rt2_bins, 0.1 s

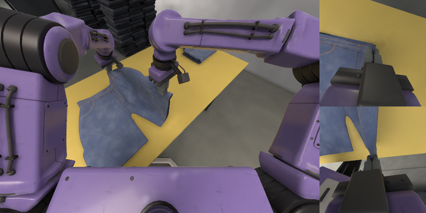R 404 -12 1007, -2 2 -100, 72 -69 -3, 6. L 647 304 922, 28 31 -91, 73 -68 -1, 8. Base. Head 0 58. Camera 119 0 1342, 53 0 -85, 0 -100 0

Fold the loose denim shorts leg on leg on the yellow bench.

0 117 139 131 128 128 128 235 122 133 130 126 125 128 235 128 128 128 128 128
